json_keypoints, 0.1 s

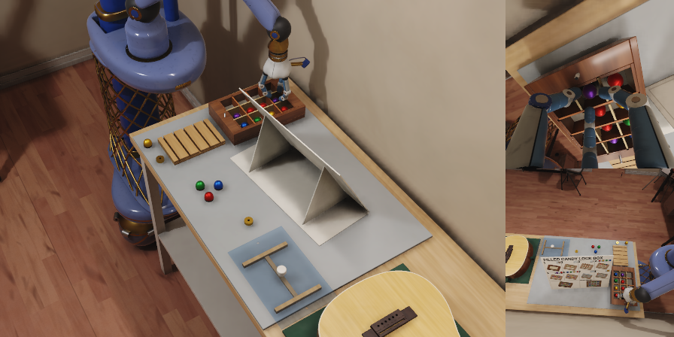R 446 270 75, 0 0 -100, 57 -82 0, 31, tips 0 -23 146, 21 12 147, -21 12 147. Base. Camera 1757 -648 1441, -57 36 -73, 53 85 0
{"arm": {"points": [445.7, 270.4, 195.1, 431.7, 291.3, 75.0, 460.6, 249.4, 75.1], "thumb": [0.0, -23.0, 146.3], "index": [20.5, 11.8, 146.6], "middle": [-20.6, 11.7, 146.8]}, "base": [0.0, 0.0, 0.000]}

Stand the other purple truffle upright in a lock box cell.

{"arm": {"points": [445.8, 270.5, 197.8, 431.4, 291.9, 77.8, 461.0, 249.0, 77.9], "thumb": [0.0, -23.9, 146.8], "index": [19.8, 11.3, 146.5], "middle": [-19.9, 11.3, 146.8]}, "base": [0.0, 0.1, 0.000]}
